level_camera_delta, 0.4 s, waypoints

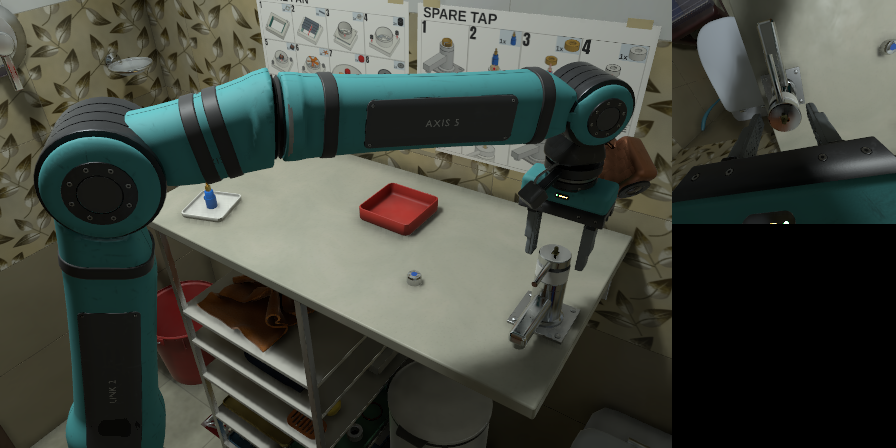R 278 501 630, 0 100 0, -79 0 62, 60. Camera 629, -4 56 83, 100 7 0

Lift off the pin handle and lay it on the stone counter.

R500501500500500500460
